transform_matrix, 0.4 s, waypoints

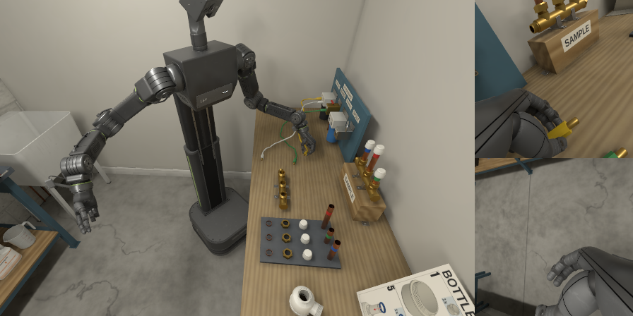R 305 -652 1116, 94 -10 -32, -34 -35 -88, 33, tips 13 16 104, 20 62 105, 6 62 105, -8 34 56, -18 33 50. L 405 371 907, 8 -33 -94, -92 -39 6, 12, tips 13 -28 103, 20 -53 105, 5 -54 105, -9 -36 47, -18 -35 43. Base. Camera 922 -495 1723, -60 45 -66, 63 77 -5
right matrix: 0.024 -0.336 0.941 0.305 -0.933 -0.345 -0.100 -0.652 0.358 -0.876 -0.322 1.116; gripper: 0.033; thumb: 0.013 0.016 0.104; index: 0.020 0.062 0.105; middle: 0.006 0.062 0.105; ring: -0.008 0.034 0.056; little: -0.018 0.033 0.050
left matrix: 0.391 -0.917 0.081 0.405 -0.857 -0.395 -0.331 0.371 0.336 0.061 -0.940 0.907; gripper: 0.012; thumb: 0.013 -0.028 0.103; index: 0.020 -0.053 0.105; middle: 0.005 -0.054 0.105; ring: -0.009 -0.036 0.047; little: -0.018 -0.035 0.043
base: 0.000 0.000 0.000

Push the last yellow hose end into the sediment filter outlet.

right matrix: 0.024 -0.337 0.941 0.305 -0.933 -0.346 -0.100 -0.652 0.359 -0.876 -0.322 1.116; ring: -0.009 0.034 0.056
left matrix: 0.700 -0.708 0.090 0.382 -0.589 -0.644 -0.488 0.385 0.403 0.289 -0.868 0.953; gripper: 0.000; thumb: 0.017 -0.057 0.089; index: 0.018 -0.038 0.099; middle: 0.005 -0.039 0.098
